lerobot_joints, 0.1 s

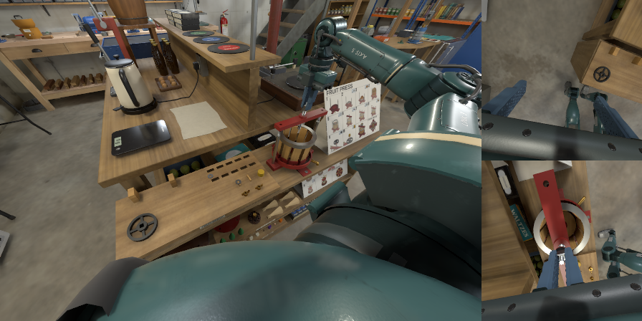R joints 95 82 -81 82 -91 104 -84, 404 -556 275, 0 0 -100, -99 11 0, 12. L joints 132 49 -115 80 -65 103 -152, 483 332 408, 0 0 -100, 0 -100 0, 110. Torso joints 368. Base. Head -35 46. Camera 95 -47 557, 56 -40 -72, -58 -82 0
{"right_j1.pos": 95.2, "right_j2.pos": 82.1, "right_j3.pos": -81.2, "right_j4.pos": 81.8, "right_j5.pos": -91.3, "right_j6.pos": 103.6, "right_j7.pos": -84.0, "right_grip.pos": 11, "left_j1.pos": 132.3, "left_j2.pos": 49.1, "left_j3.pos": -115.3, "left_j4.pos": 80.1, "left_j5.pos": -65.2, "left_j6.pos": 102.5, "left_j7.pos": -152.3, "left_grip.pos": 100, "t1.pos": 368.4, "forward.pos": 0.0, "left.pos": 0.0, "turn_left.pos": 0.0, "pan.pos": -35.2, "tilt.pos": 46.3}

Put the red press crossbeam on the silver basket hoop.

{"right_j1.pos": 95.0, "right_j2.pos": 82.3, "right_j3.pos": -81.2, "right_j4.pos": 82.2, "right_j5.pos": -91.3, "right_j6.pos": 103.4, "right_j7.pos": -83.7, "right_grip.pos": 0, "left_j1.pos": 132.4, "left_j2.pos": 49.3, "left_j3.pos": -115.3, "left_j4.pos": 80.2, "left_j5.pos": -65.2, "left_j6.pos": 102.5, "left_j7.pos": -152.3, "left_grip.pos": 100, "t1.pos": 368.6, "forward.pos": 0.0, "left.pos": 0.0, "turn_left.pos": 0.0, "pan.pos": -35.2, "tilt.pos": 46.3}
